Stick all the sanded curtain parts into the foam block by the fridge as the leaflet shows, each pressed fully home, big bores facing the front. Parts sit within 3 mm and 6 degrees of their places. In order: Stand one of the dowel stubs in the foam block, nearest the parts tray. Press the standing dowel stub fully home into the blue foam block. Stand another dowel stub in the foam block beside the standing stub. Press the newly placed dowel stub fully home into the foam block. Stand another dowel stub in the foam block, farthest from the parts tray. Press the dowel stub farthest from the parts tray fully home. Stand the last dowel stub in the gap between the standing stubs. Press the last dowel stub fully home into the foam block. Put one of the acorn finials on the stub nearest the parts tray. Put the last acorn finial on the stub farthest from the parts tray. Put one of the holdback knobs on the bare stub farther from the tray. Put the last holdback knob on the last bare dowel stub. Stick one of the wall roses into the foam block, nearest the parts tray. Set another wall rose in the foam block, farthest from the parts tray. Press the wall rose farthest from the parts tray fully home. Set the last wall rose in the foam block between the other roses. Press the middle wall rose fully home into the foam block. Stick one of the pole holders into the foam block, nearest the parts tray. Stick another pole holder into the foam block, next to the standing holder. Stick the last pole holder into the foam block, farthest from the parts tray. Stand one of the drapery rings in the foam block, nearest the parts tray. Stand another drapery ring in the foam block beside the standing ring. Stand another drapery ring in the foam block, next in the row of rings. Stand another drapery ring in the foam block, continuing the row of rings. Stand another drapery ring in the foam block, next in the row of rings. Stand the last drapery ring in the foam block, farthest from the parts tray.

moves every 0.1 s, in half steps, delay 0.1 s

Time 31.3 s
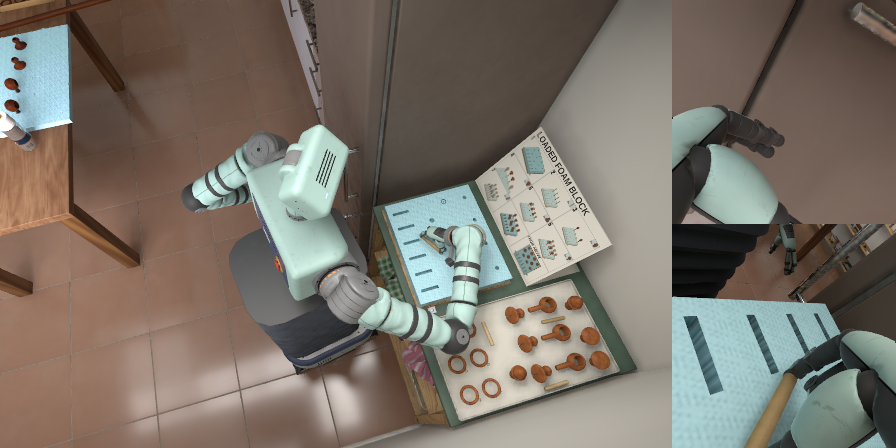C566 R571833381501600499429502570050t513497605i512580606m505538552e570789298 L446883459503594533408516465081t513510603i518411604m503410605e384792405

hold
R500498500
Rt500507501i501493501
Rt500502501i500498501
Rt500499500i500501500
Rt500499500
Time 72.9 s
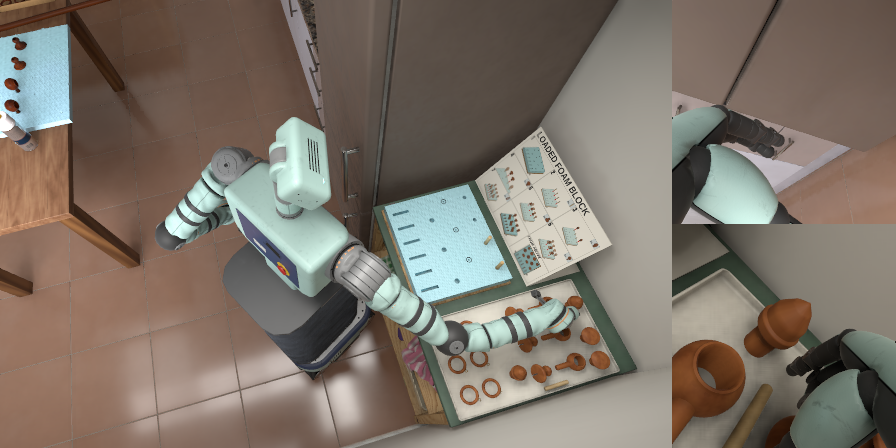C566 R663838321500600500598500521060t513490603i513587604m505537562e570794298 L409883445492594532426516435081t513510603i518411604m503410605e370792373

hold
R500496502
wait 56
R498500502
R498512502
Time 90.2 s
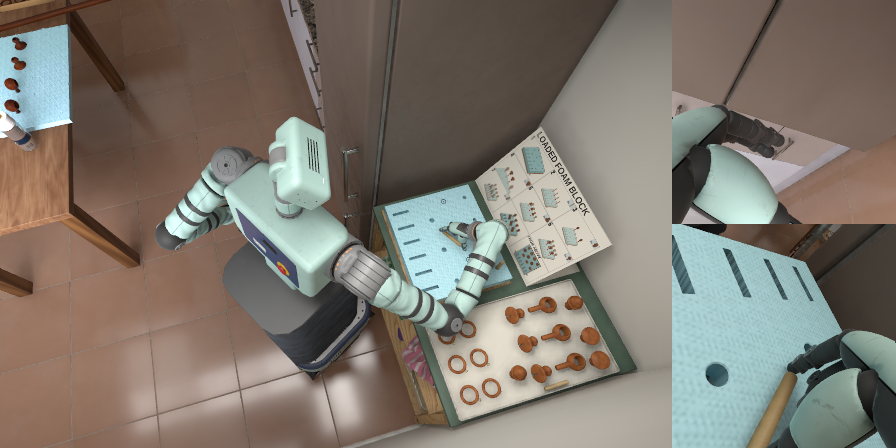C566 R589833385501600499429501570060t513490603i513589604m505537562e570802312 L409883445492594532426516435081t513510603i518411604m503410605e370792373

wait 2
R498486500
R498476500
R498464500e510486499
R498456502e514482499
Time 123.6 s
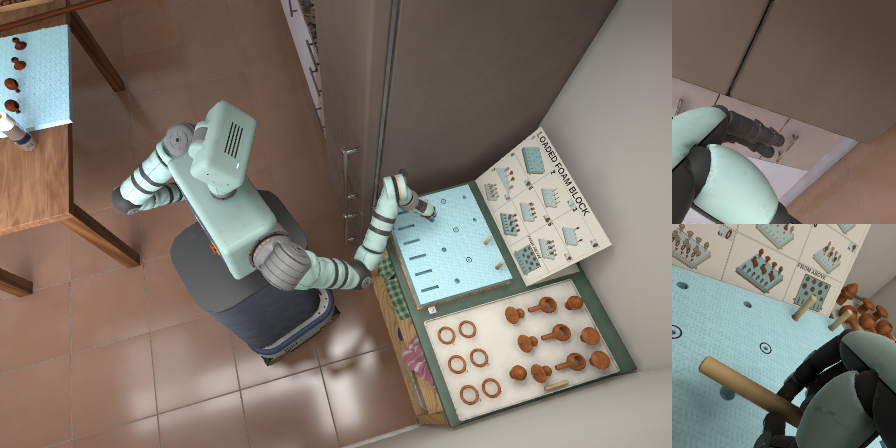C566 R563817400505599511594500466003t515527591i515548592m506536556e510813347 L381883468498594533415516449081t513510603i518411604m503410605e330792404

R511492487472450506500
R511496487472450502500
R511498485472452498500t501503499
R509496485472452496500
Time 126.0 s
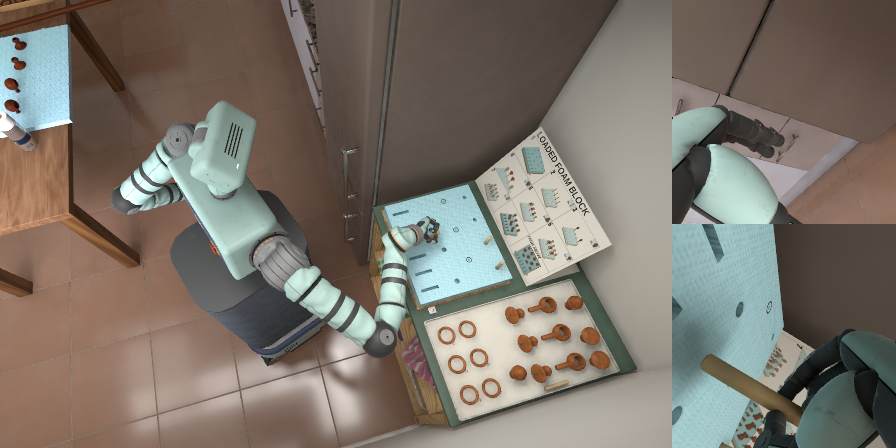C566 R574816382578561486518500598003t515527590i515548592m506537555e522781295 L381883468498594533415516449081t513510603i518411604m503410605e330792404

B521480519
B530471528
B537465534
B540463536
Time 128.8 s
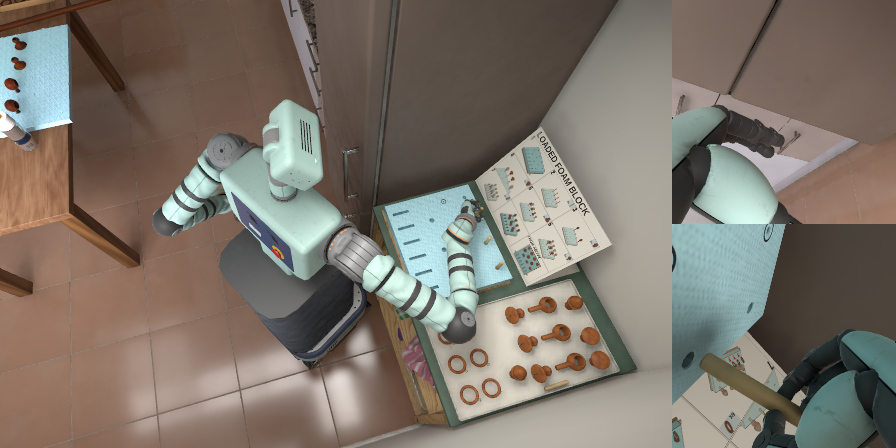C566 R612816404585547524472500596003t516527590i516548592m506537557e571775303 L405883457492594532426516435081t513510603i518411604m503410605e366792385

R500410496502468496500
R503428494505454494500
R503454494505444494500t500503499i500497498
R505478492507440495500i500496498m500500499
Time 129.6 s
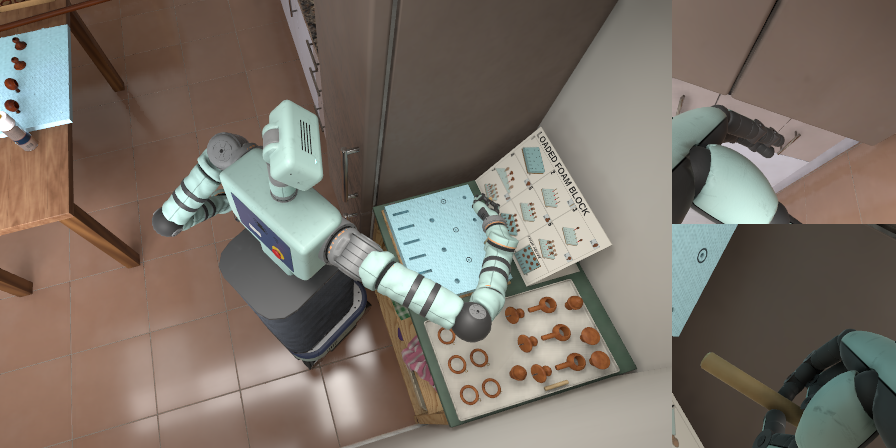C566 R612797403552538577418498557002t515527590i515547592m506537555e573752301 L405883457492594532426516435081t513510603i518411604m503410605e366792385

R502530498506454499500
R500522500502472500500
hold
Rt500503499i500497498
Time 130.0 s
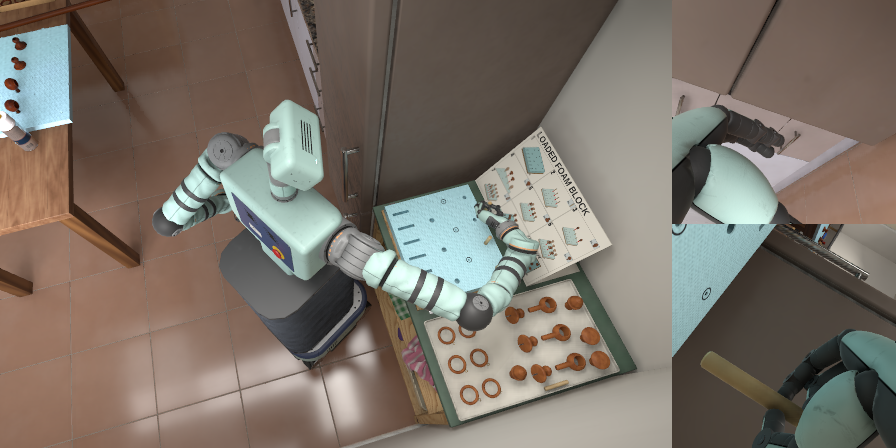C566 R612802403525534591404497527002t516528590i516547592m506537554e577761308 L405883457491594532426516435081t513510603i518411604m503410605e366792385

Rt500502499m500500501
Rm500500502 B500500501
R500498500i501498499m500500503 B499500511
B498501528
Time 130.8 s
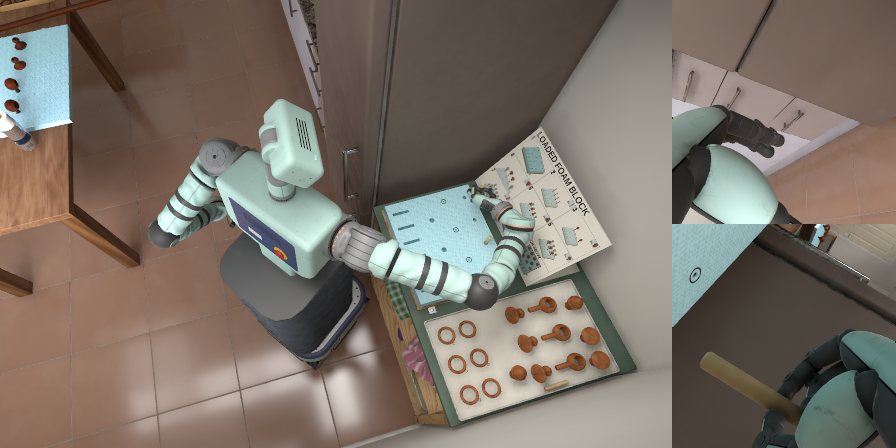C566 R607802420514534593401497516003t516527590i516548592m506537557e583761323 L395883450488594531434516426081t513510603i518411604m503410605e364792373

hold
hold
hold
hold
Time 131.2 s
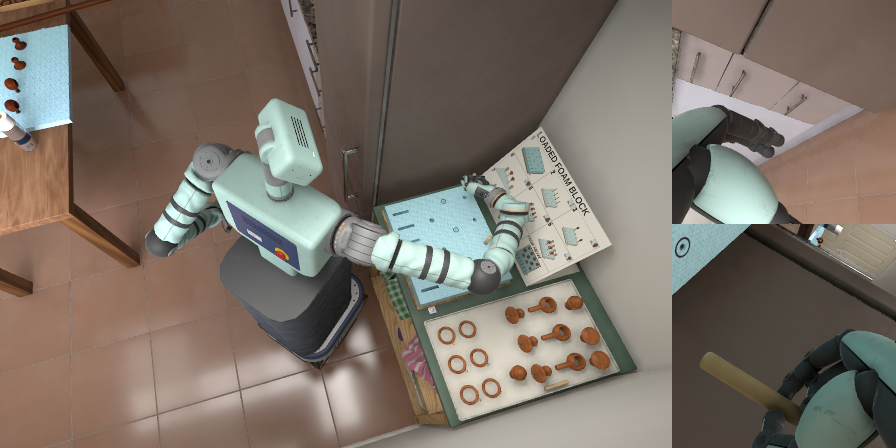C566 R603802428508534594401497510003t516527590i516548592m506537557e586761330 L390883445486594531438516423081t513510603i518411604m503410605e364792368

hold
R498500501500498500500
R498514499500492500500
R500532500502486501500
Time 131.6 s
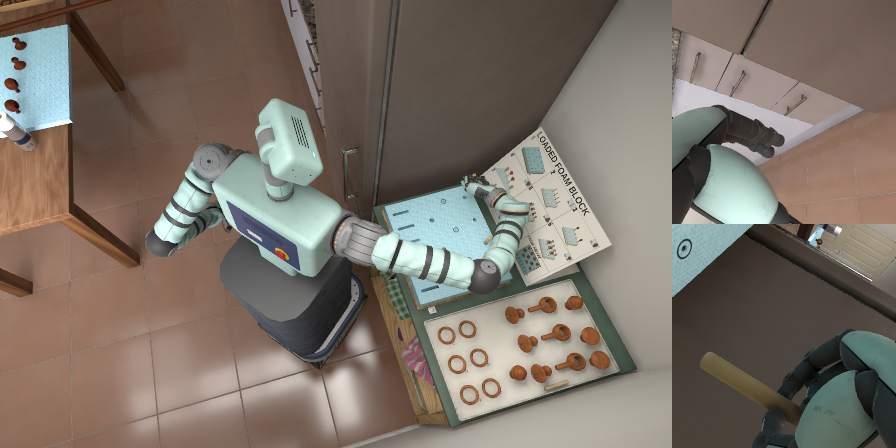C566 R603803428507534594400497509003t516527590i516548592m506537557e586762330 L390883446486594530438516423081t513510603i518411604m503410605e364792368

R501550502502486501500
R501558502502488501500
R499550502
R498534501
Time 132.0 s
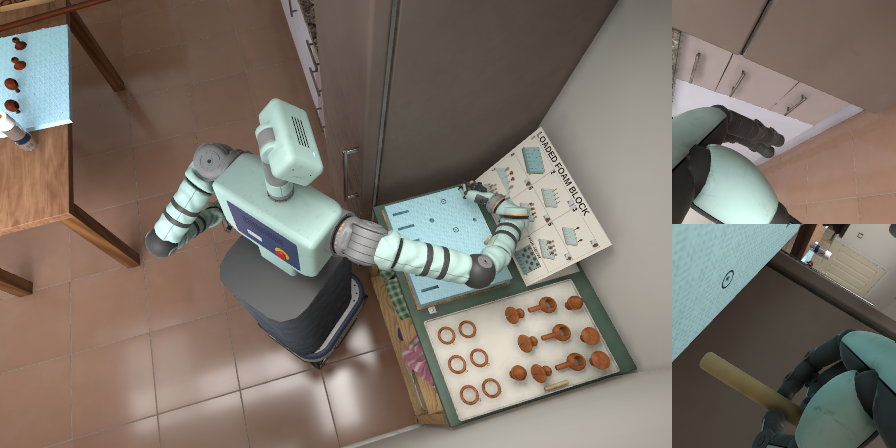C566 R603815428497532595400496499003t516527590i516548592m506537557e586770336 L390883446486594530438516423081t513510603i518411604m503410605e364792368

R496518499
hold
hold
hold
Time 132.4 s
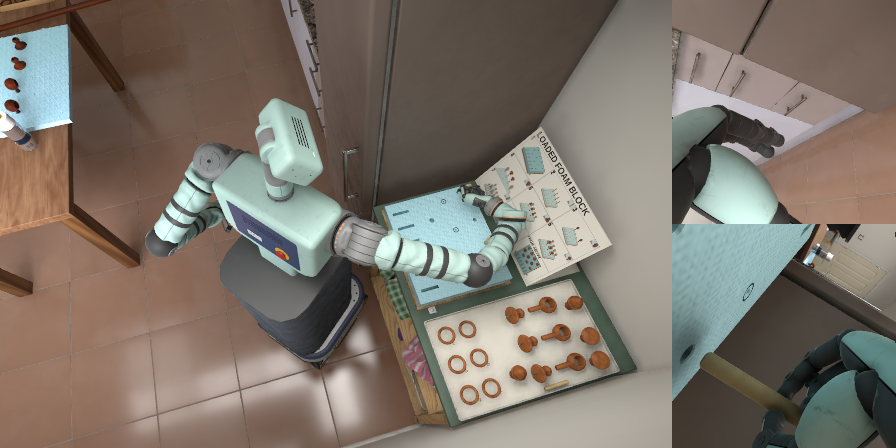C566 R603818428498532595400496499003t516527590i516548592m506537557e585773338 L390883446486594530438516423081t513510603i518411604m503410605e364792368

R502502501t500503499i500496498
R504506501501500498500m500500499
R502504501t500504498
hold
Rm500500499
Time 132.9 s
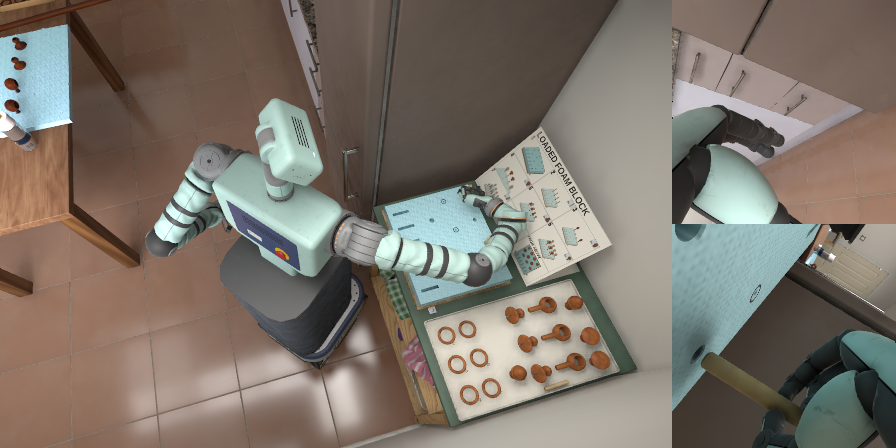C566 R604820428498532595400497499003t516527590i515547592m506537556e585774339 L390883446486594530438516423081t513510603i518411604m503410605e364792368

Rt500504499
hold
hold
hold
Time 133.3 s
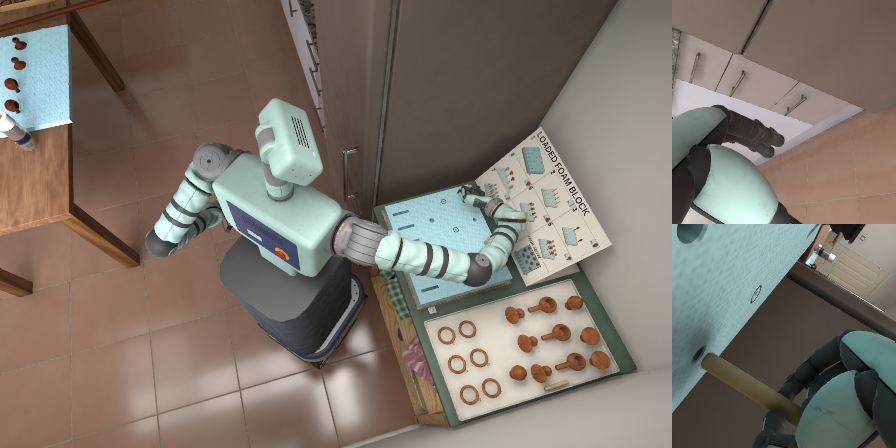C566 R604820428498532595400497499002t515528590i515547592m506537555e585774339 L390883446486594530438516423081t513510603i518411604m503410605e364792368

hold
R498496501
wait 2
R498500501
R498502501499500498500
R498504499
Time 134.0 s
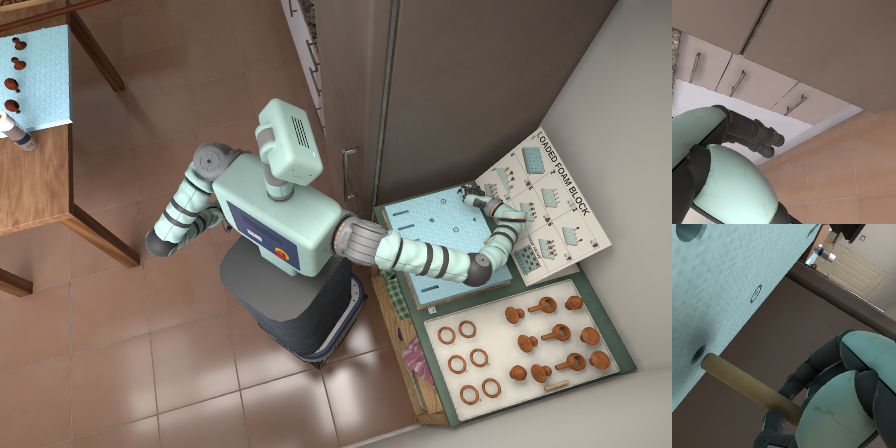C566 R604820428498532595400497499002t515528590i515547592m506537555e585774339 L390883446486594530438516423081t513510603i518411604m503410605e364792368

R498504499
R498504501
R499504502
R500502500
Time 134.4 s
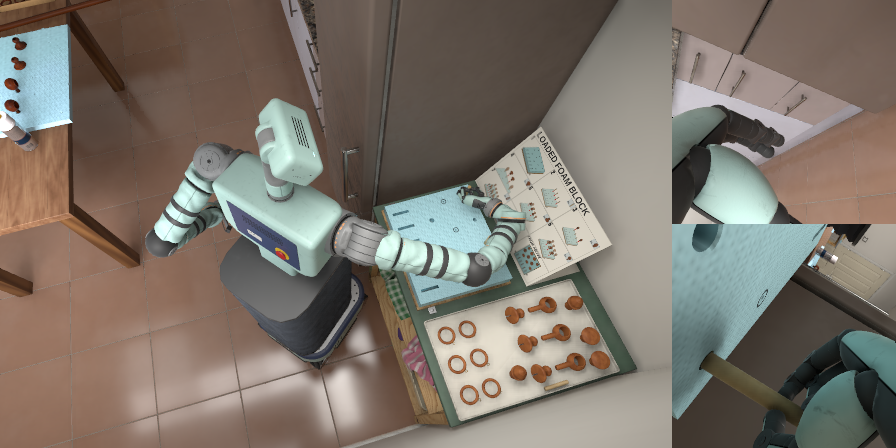C566 R604822428498533595400498499002t515528590i515547592m506537555e585775339 L390883446486594530438516423081t513510603i518411604m503410605e364792368

hold
hold
hold
R498504501
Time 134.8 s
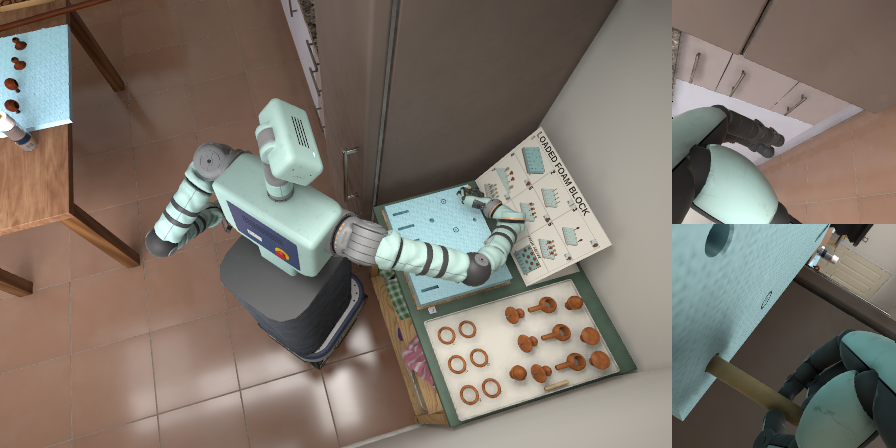C566 R604822428498533594400498499002t515528590i515547592m506537555e585775340 L390883446486594530438516423081t513510603i518411604m503410605e364792368

R498512501
R498514499
R498512499
R498506501
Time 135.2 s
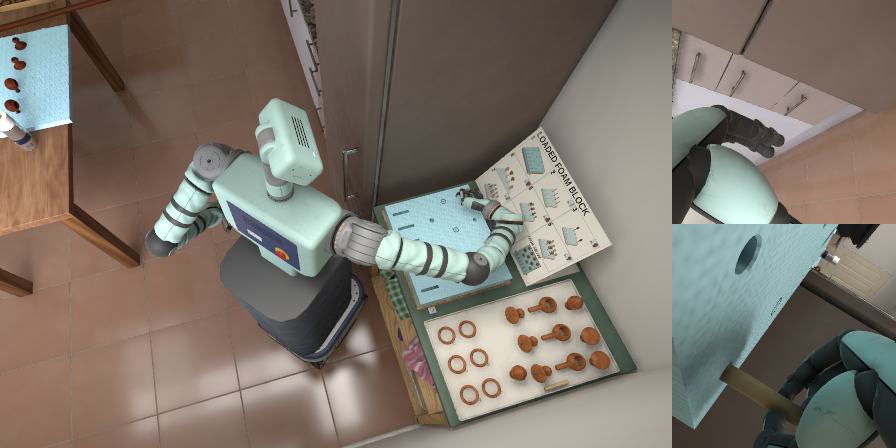C566 R604825428498533594400498499002t515528590i515547592m506537555e585777340 L390883446486594530438516423081t513510603i518411604m503410605e364792368

hold
hold
hold
Rt500502499i500498499
Rt501500500i500499500
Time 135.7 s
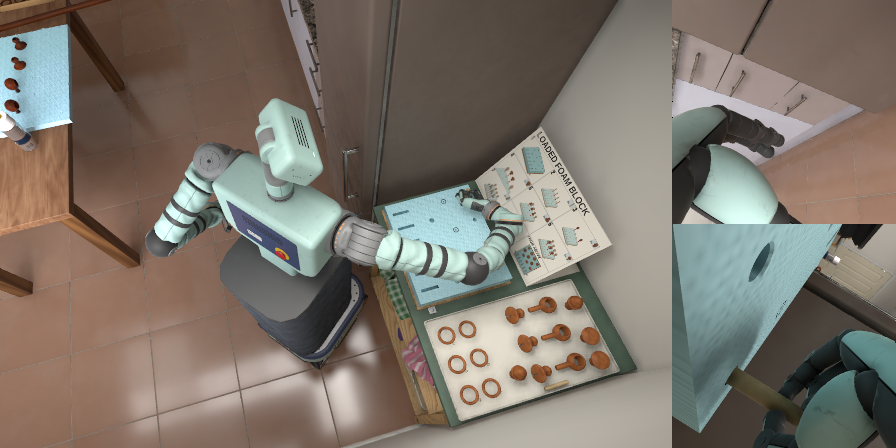C566 R604826428498533594400498499002t515528590i515547592m506537555e585778341 L390883446486594530438516423081t513510603i518411604m503410605e364792368

R500498500t500499500i500501500
Rt500498500i500502500
Rt500498500i500502500
Rt500497500i500503500
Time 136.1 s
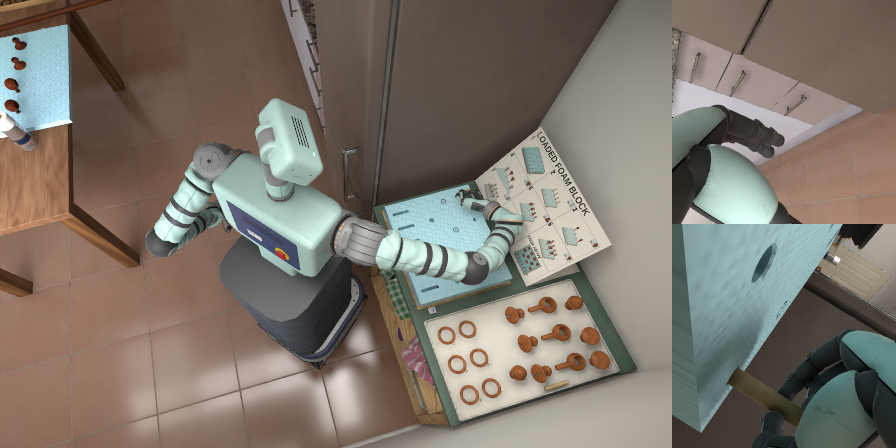C566 R604826428498533594400498499005t515526590i515549592m506537555e585778341 L390883446486594530438516423081t513510603i518411604m503410605e364792368

Ri499505500m500500501
Rt499500500i499504499m500499504
Rm500500505
Rm500500505
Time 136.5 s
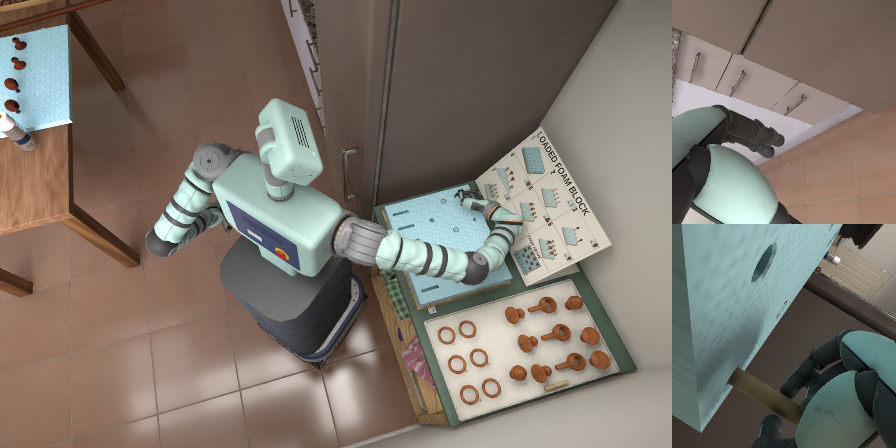C566 R604826428498533594400498499009t515524590i515554592m506537558e585778341 L390883446486594530438516423081t513510603i518411604m503410605e364792368

R498490499
R498480499m500500502
R499472498
R499466498
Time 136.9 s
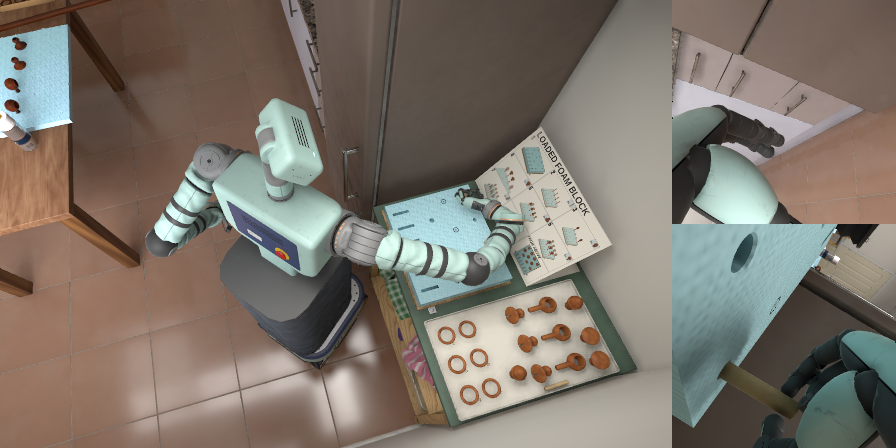C566 R604824428498533594400498499009t515525590i515554591m506537562e585777340 L390883446486594530438516423081t513510603i518411604m503410605e364792368

R501472498
hold
hold
hold
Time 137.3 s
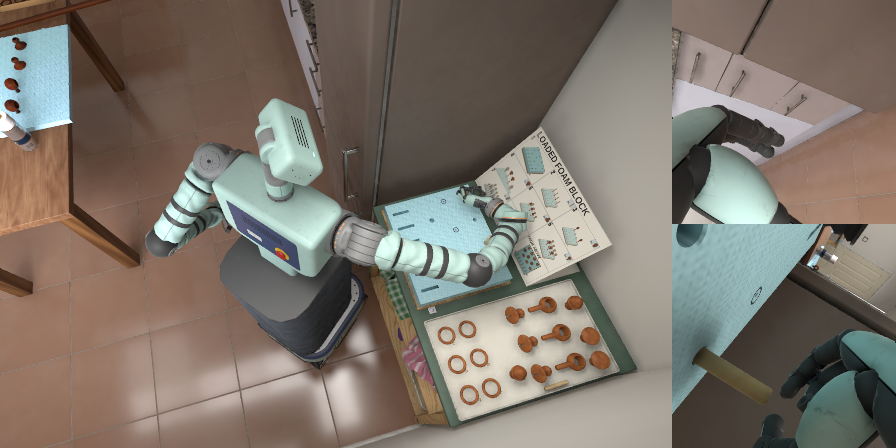C566 R604820428498533594400498499009t515525590i515554591m506537562e585774338 L390883446486594530438516423081t513510603i518411604m503410605e364792368

Rt500505500i500495500
hold
Ri501495500
Ri501495500
Ri501495500
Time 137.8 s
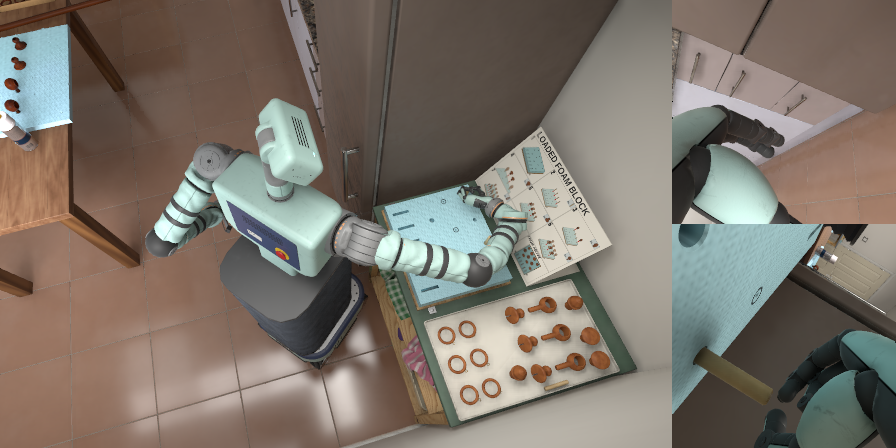C566 R604820428498533594400498499002t515529590i515550592m506537562e585774339 L390883446486594530438516423081t513510603i518411604m503410605e364792368

Rt500502500i500495500
Rt500503500i500495500
Rt500504500
R498500499t500504500
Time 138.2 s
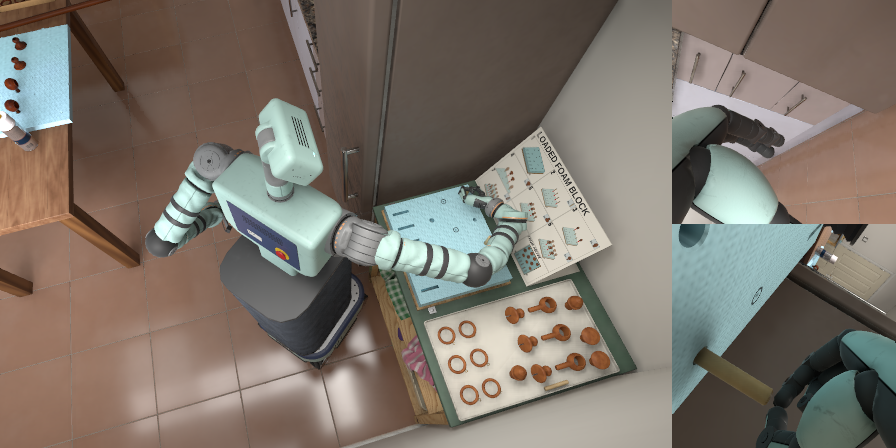C566 R604820428498533594400498499000t515531591i516544592m506537562e585774339 L390883446486594530438516423081t513510603i518411604m503410605e364792368

R498508499t500504500
R499514502t500500499i500499499
R501518502t501504498i501495497
R502520501t501509494i502490493m500500497
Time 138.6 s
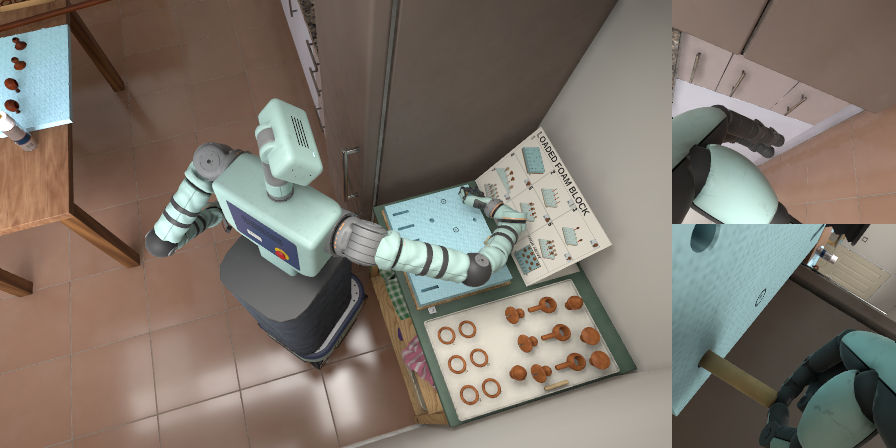C566 R604821428498532595400498499000t514533591i516544592m506537562e585775339 L390883446486594531438516423081t513510603i518411604m503410605e364792368

Rt503514491i503486490
Rt503514491i503486489
R504516499m500500497
hold
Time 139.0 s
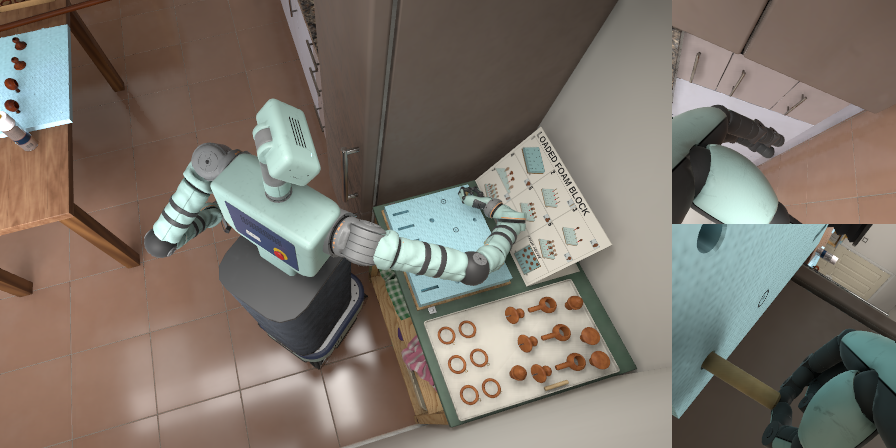C566 R604821428498532595400498499000t513535590i516542591m506537559e585776340 L389883446486594530438516423081t513510603i518411604m503410605e364792368

R502510499m500500497
R501500498
R501484498m500500498
R501468498m500500498
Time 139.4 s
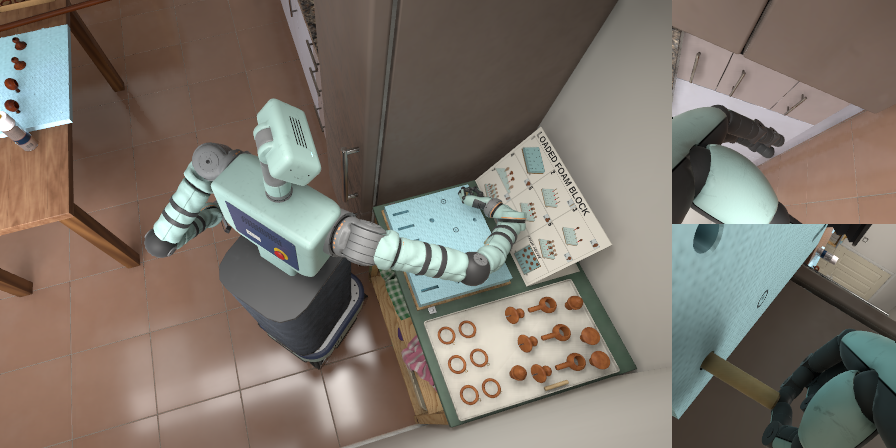C566 R604821428498533594400498499000t513535590i516542591m506537556e585775340 L390883446486594530438516423081t513510603i518411604m503410605e364792368

R499466498m500500498
R496478499m500501498
hold
hold
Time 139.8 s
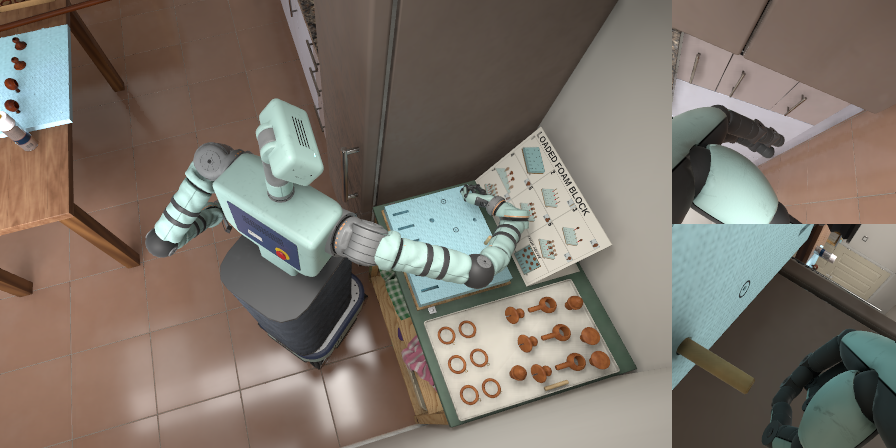C566 R604816428498533594400498499000t514535590i516542591m506537553e586772337 L390883446486594531438516423081t513510603i518411604m503410605e364792368

hold
R501480496500504500500t503510496i502489495
R504462486498510499500t501492511i498508511m500499504
R511456468492522500500t499466516i496537515m499500505
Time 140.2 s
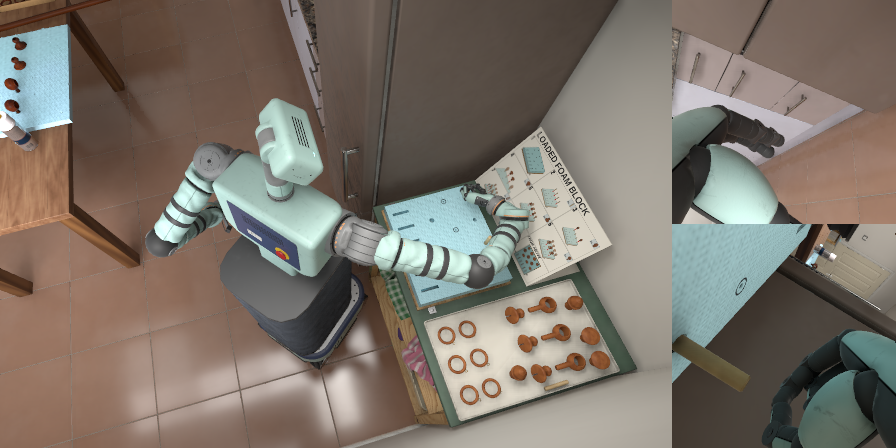C566 R604815428499533594400498500000t514535590i516542592m506538553e586771336 L390883446486594530438516423081t513510603i518411604m503410605e364792368

R515456452489532501500t498458511i496547509m499499508
R515464452489532501500t499466502i499535500m500499506
R513476462491526502500t500481497i501515497
R505488481495516503500t500492498m500500502
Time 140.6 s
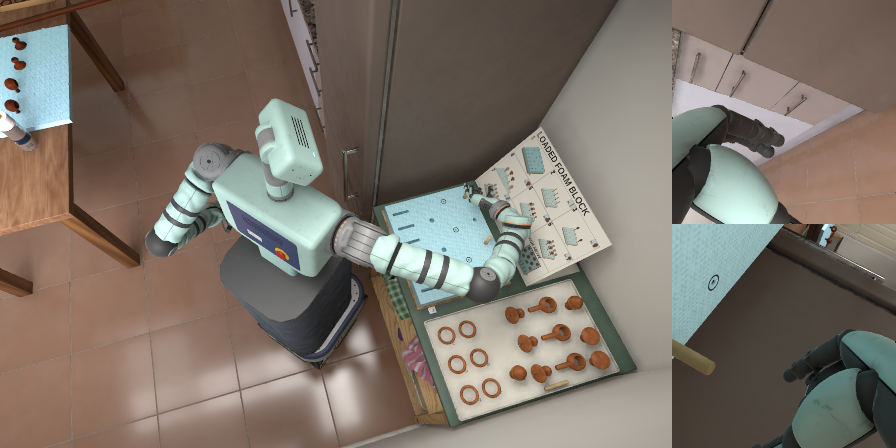C566 R608806418519540590402499521051t512497605i512585605m505537561e584758323 L390883445486594531438516423081t513510603i518411604m503410605e364792368

R501494496
hold
hold
B499500500
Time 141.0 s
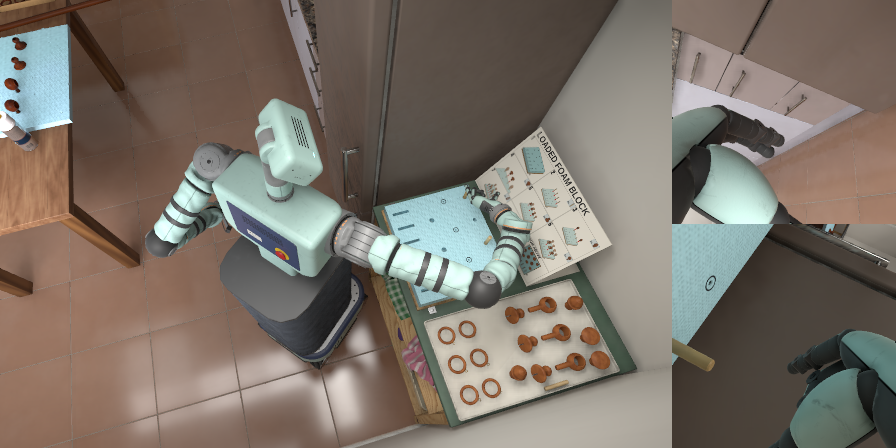C566 R610805416525542587404498528061t512489603i513589604m505537562e582754320 L390883446486594530438516423081t513510603i518411604m503410605e364792368

B493496500
B481488500
R498496493 B469481500
B459476500
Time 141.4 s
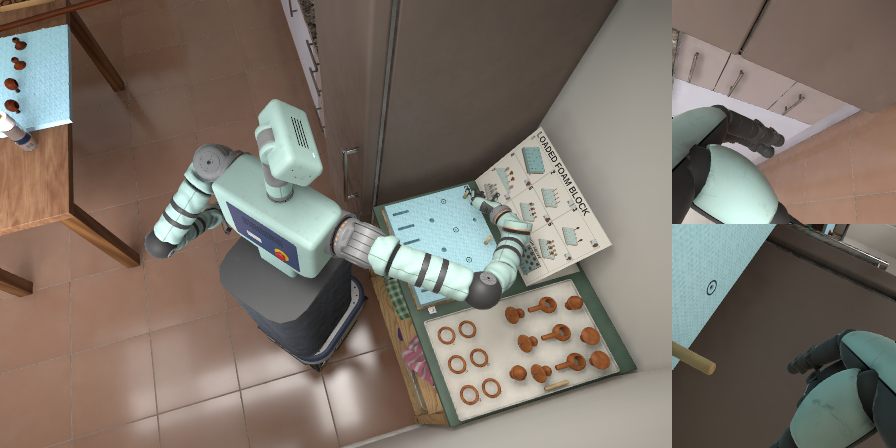C566 R609806413525542587404498528061t512489603i513589604m505537563e582754315 L390884443486595530438515423081t513510603i518411604m503410605e364792363

B453473500
B453472500
B457474500
R501500511498500499500 B464479500
